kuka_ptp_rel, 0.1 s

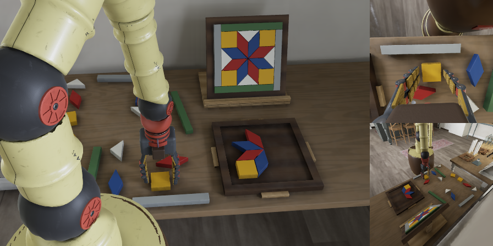R joints 28 1 49 117 0 13 151, 327 -159 35, 0 0 -100, -2 100 0, 70. Torso joints 237. Base. Camera -317 -177 870, 72 -6 -70, -8 -100 0

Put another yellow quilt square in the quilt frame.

PTP_REL {A1 -0.03, A2 0.06, A3 0.00, A4 -0.05, A5 -0.01, A6 0.04, A7 0.05}
GRIP(48.6)
